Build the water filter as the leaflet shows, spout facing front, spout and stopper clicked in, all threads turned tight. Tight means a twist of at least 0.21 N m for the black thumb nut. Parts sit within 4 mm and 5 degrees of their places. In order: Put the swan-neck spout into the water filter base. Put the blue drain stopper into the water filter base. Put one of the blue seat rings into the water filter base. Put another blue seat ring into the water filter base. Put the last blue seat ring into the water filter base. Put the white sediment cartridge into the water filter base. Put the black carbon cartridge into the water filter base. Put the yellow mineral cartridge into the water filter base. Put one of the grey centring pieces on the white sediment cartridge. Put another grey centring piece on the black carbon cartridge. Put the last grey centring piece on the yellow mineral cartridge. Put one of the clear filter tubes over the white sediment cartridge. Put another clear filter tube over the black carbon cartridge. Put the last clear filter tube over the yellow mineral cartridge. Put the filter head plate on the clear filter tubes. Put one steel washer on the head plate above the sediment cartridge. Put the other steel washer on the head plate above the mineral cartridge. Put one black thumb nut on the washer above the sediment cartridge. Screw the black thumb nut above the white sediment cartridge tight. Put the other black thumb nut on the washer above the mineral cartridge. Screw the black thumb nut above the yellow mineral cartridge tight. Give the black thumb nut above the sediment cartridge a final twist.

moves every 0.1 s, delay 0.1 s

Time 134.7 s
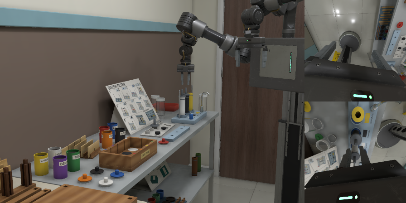C509 R555568843500600500599500490026e553473787 L613526666500600499421501561110e673443644

R469500456
R469507456
R470510457
R471513458e504509471
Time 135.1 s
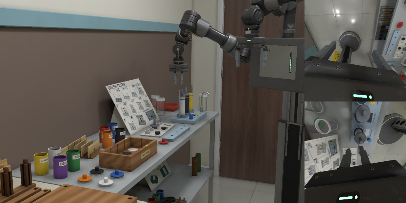C509 R542567825500600500599500490026e555473770 L613527665500600500421500561110e673443644

R471514459e504509475
R471517459500500500500e503512477
R472518459
R472520460
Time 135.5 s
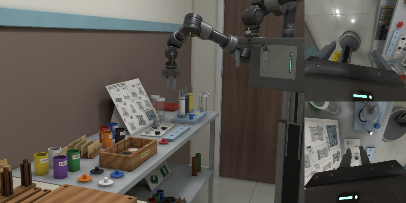C509 R530573807501600500599499490026e557478758 L613526665500600500421500561110e673443644

R472522461
R473525462
R474526463
R475529465
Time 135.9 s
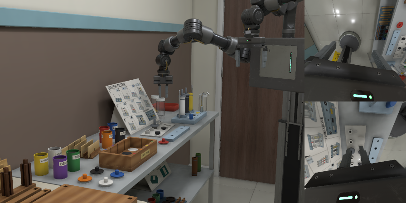C509 R518583790501600500599499490026e557486751 L613526665500600500421500561110e673443644

R477532467
R482533473e494522500
R486530481e495520501
R492524490
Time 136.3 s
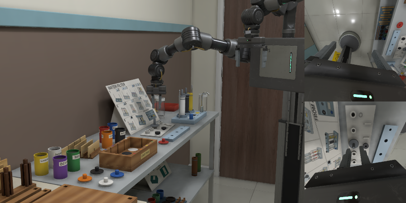C509 R509596776501600500599499490026e555496749 L613527665500600500421500561110e673443644

R497517496
R499509499
hold
hold
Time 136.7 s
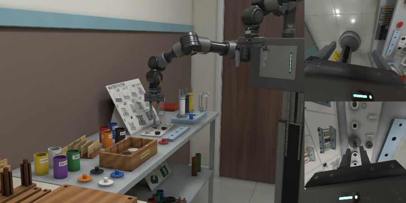C509 R506604773501600500599499490026e554502749 L613526665500600500421500561110e673443644

hold
R500504500
R500509500
R500514501
R500517500
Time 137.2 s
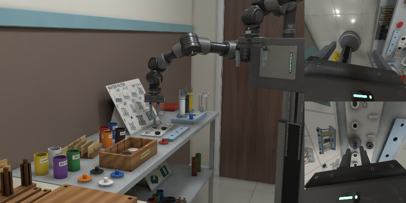C509 R506606773500600500599500490026e553504749 L613526665500600500421500561110e673443644

R501517500
R501513500
R500507500
R500504500
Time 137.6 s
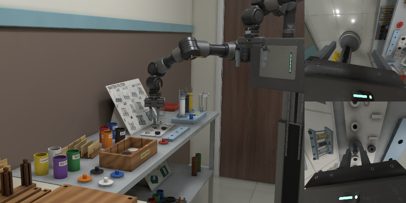C509 R506613773500600500599500490026e552509750 L613526665500600500421500561110e673443644

hold
hold
R500500500500500501474
hold
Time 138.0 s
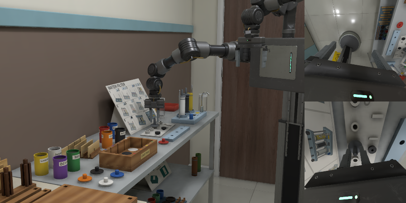C509 R506614773500600500599500490026e552510750 L613526665500600500421500561110e673443644

hold
hold
hold
hold
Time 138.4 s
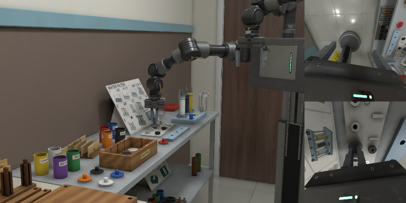C509 R506614773500600500599500490012e553510749 L613526665500600500421500561110e673443644

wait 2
R500493500
R500485500
R501474500
R501465500
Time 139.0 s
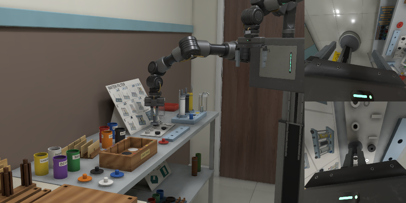C509 R506610773499600500599501490012e553507749 L613527665500600500421500561110e673443644

R503456504e506465500
R506451509
R512453517
R516457525
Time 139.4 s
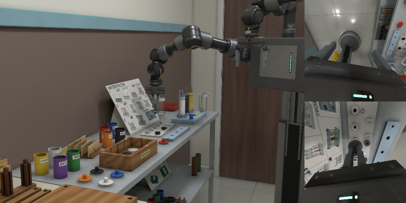C509 R508591776499600500599501490012e556494748 L613527665500600500421500561110e673443644

R520462530
R522465534
R524469538
R525473539e503478516
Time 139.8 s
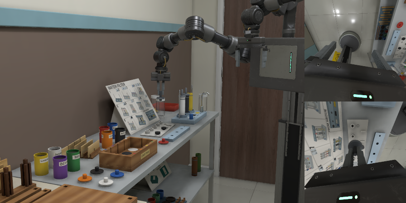C509 R517575789499600500599501490012e559481750 L613527665500600500421500561110e673443644

R526477540
R527478542
R528481543
R528483543
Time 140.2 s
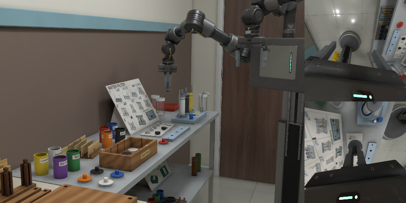C509 R528564806499600500599501490012e560473757 L613526665500600500421500561110e673443644

R528486543
R528488544e497488530
R529491545
R529493545
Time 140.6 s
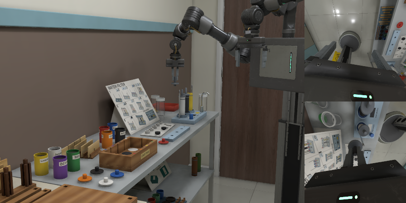C509 R540559825499600500599501490012e559468768 L613526665500600500421500561110e673443644

R529496544
R529498545
R529503545
R528508544
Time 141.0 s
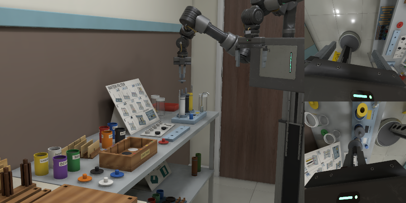C509 R552557844499600500599501490012e557466784 L613527665500600500421500561110e673443644

R527516542e497508545
R525523538
R519528529
R513530520
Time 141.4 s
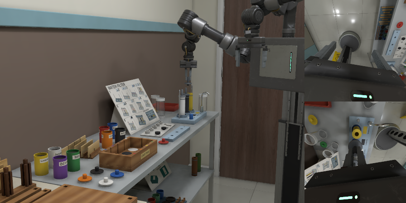C509 R563565862500600499599500490012e555469803 L613526665500600500421500561110e673443644

R506526510
R502518503
R501509500
hold
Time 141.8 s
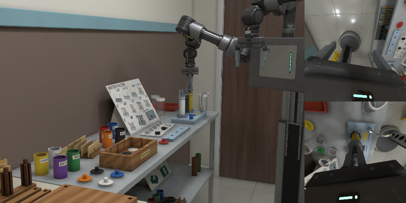C509 R565575866500600500599500490012e553477812 L613526665500600500421500561110e673443644

hold
hold
hold
R499501499
R499502499500500499500
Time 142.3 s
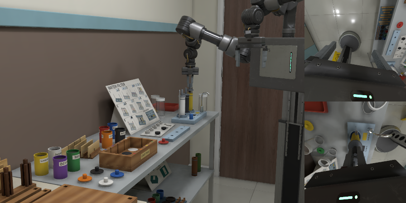C509 R566575866500600500599500490012e553477812 L613526665500600500421500561110e673443644

R500503499
R500505500
R501506500
R501505500
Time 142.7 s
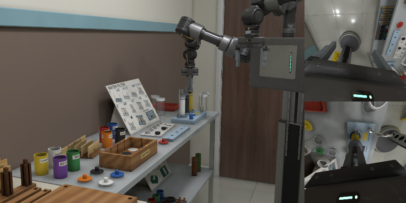C509 R565577865500600500599500490012e553479812 L613526665500600500421500561110e673443644

R500505500
R500505500
R500505500
R500503500
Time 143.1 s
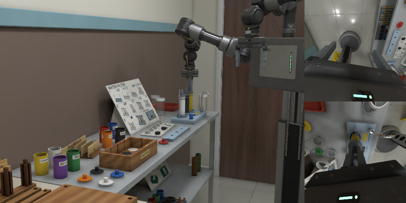C509 R565579865501600500599499490012e552480813 L613526665500600500421500561110e673443644

hold
hold
R500500499500500500514
hold
hold
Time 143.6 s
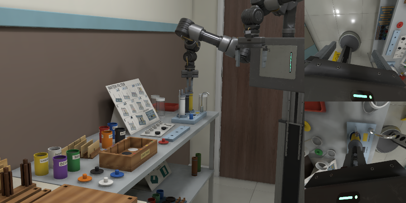C509 R565580865500600500599500490012e552481813 L613526665500600500421500561110e673443644

hold
hold
hold
R501494500
R500486500500500501500
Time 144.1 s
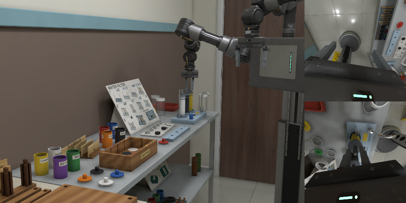C509 R565580865501600500599500490026e552481813 L613526665500600500421500561110e673443644

R496477499
R491473497500500500540
R476479492500500500540
R460489488500500500540
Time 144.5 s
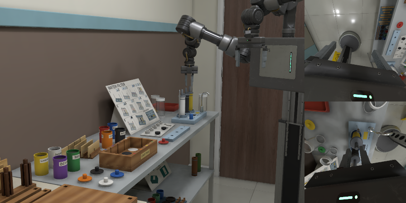C509 R564572865500600500599500490026e554476810 L613526665500600500421500561110e673443644

R451499486500500500540e499497485
R450507486500500500529
R450512486
R453515486
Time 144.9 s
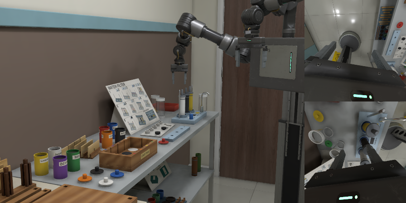C509 R545570859500600500599500490072e553474803 L613527665500600500421500561110e673443644

R455518486
R457522487
R463524490
R471524492
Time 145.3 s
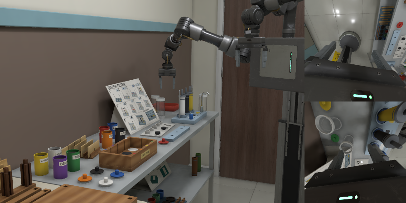C509 R525578853500600500599500490072e550481802 L613526665500600500421500561110e673443644

R483521496
R493516498
R498509499
hold
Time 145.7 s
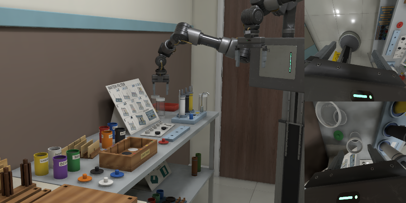C509 R516587851500600500599500490072e548488804 L613526665500600500421500561110e673443644

hold
hold
R500504501
R500508501
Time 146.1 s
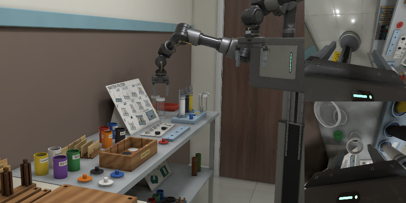C509 R516588851500600500599500490072e547489804 L613526665500600500421500561110e673443644

R501514501e499506505
R500517500e498510505
R500516500e498510504
R500513500e498509502
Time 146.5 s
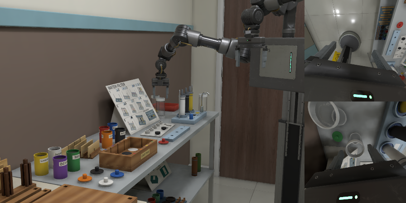C509 R516593851500600500599500490072e547492806 L613526665500600500421500561110e673443644

R501508499e499505502
R501504500e499504501
hold
hold
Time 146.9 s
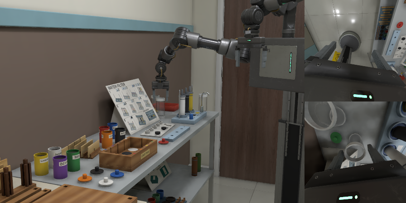C509 R516597851500600500599500490072e546494806 L613526665500600500421500561110e673443644

hold
R500499500500500500460
R500499500500500500460
R500500500500500500460
R500500500500500500460
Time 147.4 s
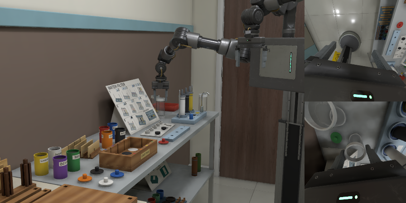C509 R516597851500600500599500490057e546494806 L613526665500600500421500561110e673443644

R500500500500500500490
R500500500500500500490
R500500500500500500490
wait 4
R501493500
R501485499
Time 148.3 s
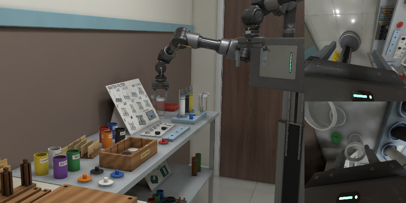C509 R516597851500600500599500490056e546495806 L613526665500600500421500561110e673443644

R501475499
R503465498
R507456495
R511451493
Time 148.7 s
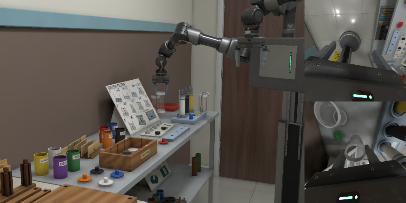C509 R517585851500600500599500490056e548488804 L613526665500600500421501561110e673443644

R515449491
R517450488e516462483
R520452486
R523454485
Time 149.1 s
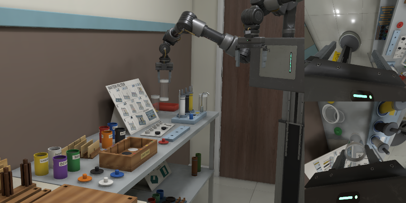C509 R523564846499600500599501490056e553472797 L613526665500600500421501561110e673443644

R527456483
R529459481
R532462479
R535469477
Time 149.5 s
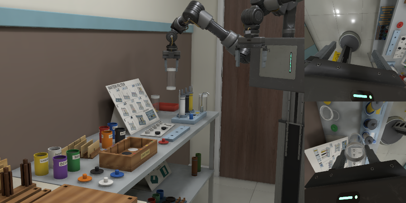C509 R535545839499600500599501490056e562459786 L613526665500600500421501561110e673443644

R536486476e517486470
R534505477
R522523485
R508533494
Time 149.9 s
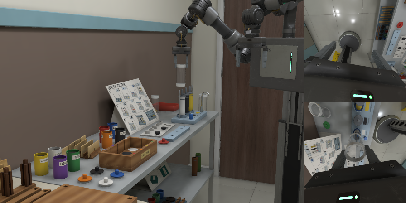C509 R549542829499600500599501490056e568453773 L613526665500600500421500561110e673443644

R501531500
R499522502
R501510501
R502501499
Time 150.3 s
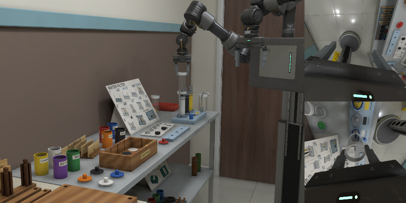C509 R550553829500600500599500490056e563460772 L612527666500600499421501561110e673443644

hold
hold
R499501500
R499503500
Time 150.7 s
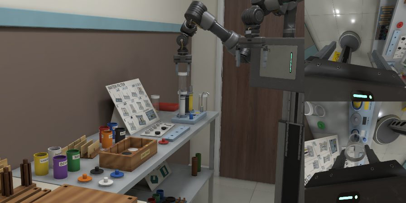C509 R550553829500600500599500490056e563461772 L613526665500600500421500561110e673443644

R500506500
R501507500
R501508499
R501511499
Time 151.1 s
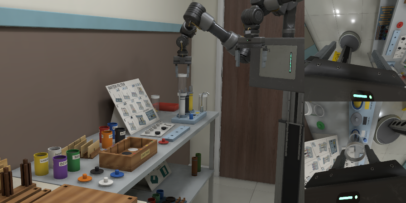C509 R550556829500600500599500490056e562462772 L613526665500600500421500561110e673443644

R500519500
R500528500
R500537500e485523507
R500540500
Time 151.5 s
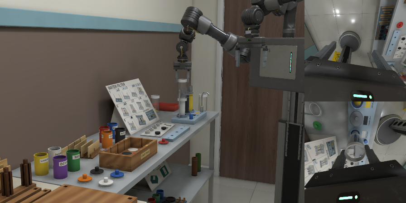C509 R550566829500600500599500490056e558468773 L613526665500600500421500561110e673443644

R501537500
R500532500
R500524500
R501517500
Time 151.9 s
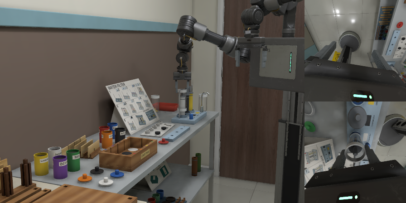C509 R550581829500600500599500490056e551479776 L613526665500600500421500561110e673443644

R501511500
R501507500
R500505500
R500505499
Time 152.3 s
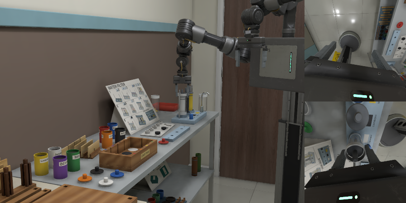C509 R550586829500600500599500490056e549484777 L613526665500600500421500561110e673443644

R500504499
R500504500
hold
hold
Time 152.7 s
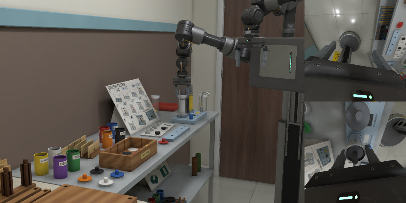C509 R550588829500600500599500490056e549485777 L613526665500600500421500561110e673443644

hold
R501500500500500500512
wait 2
R500500500
hold
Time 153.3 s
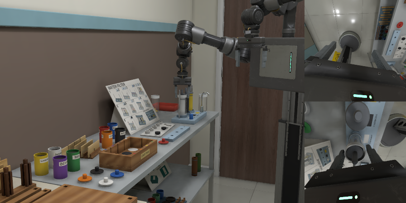C509 R550588829500600500599500490068e549485777 L613526665500600500421500561110e673443644

hold
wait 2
R500493500
R500484501
R498473503
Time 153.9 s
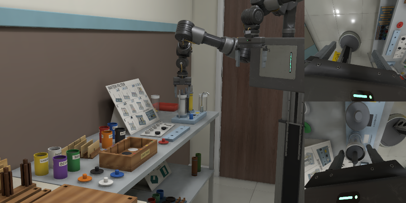C509 R550587829500600500599500490068e549485777 L613526665500600500421500561110e673443644

R495466506500500500504e511473502
R485465517
R475470529
R467479538
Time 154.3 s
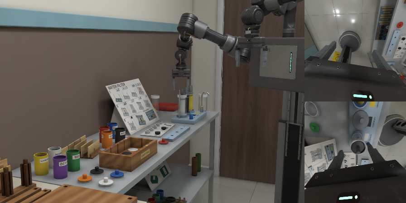C509 R547574832499600500599501490072e553475778 L613527665500600500421500561110e673443644

R464489542
R463497543
R463502542e500508551
R464507542
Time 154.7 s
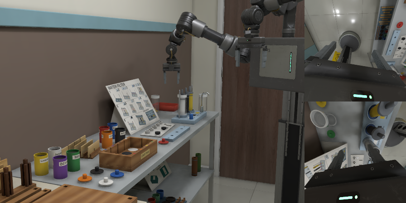C509 R532568849500600500599500490072e552474795 L613526665500600500421500561110e673443644

R465512541
R466519539
R467526537
R473531530
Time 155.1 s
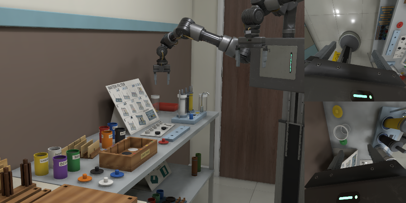C509 R517572867501600500599499490072e553482819 L613526665500600500421500561110e673443644

R480532522
R489526512
R495519504
R499510500
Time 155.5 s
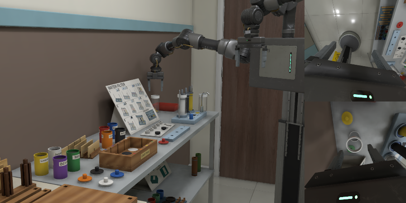C509 R508585877501600500599499489072e556497835 L613526666500600499421501561110e673443644

hold
hold
hold
R500504500
